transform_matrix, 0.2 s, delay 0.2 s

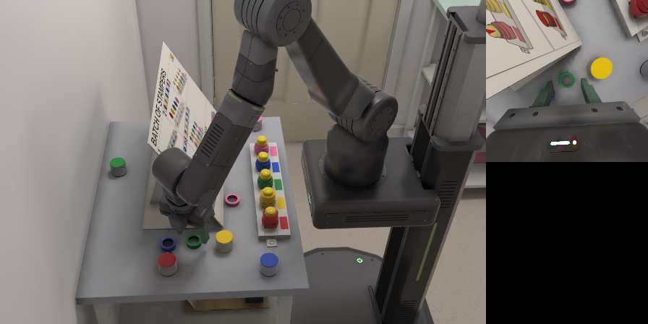R 456 175 41, -9 -15 -98, -87 49 0, 54. Base. Camera 385 1047 1013, -4 -75 -66, -100 5 0
matrix: -0.485 -0.870 -0.089 0.456 -0.857 0.493 -0.153 0.175 0.177 0.002 -0.984 0.041; gripper: 0.054
base: 0.000 0.000 0.000

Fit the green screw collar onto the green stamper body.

matrix: -0.487 -0.869 -0.085 0.456 -0.855 0.495 -0.153 0.174 0.175 -0.002 -0.985 0.039
